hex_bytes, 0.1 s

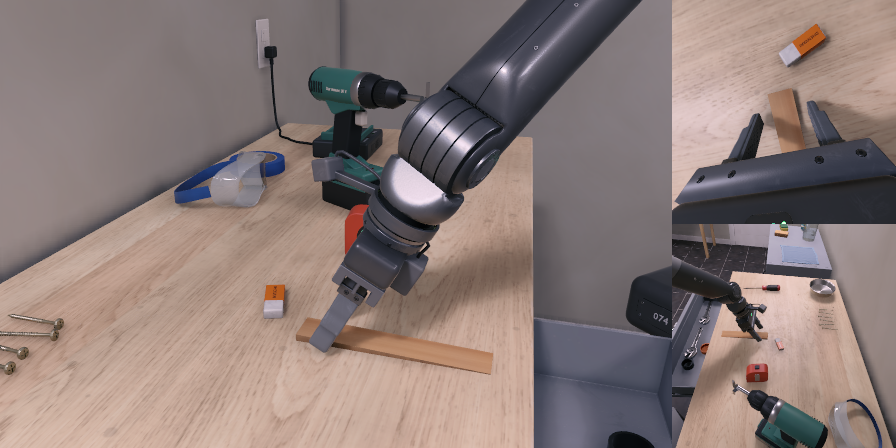R -4 321 526, -46 88 15, 31 0 95, 64. Camera 1244, 0 38 93, 100 1 0

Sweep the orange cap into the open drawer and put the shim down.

82980173D8008008006BB
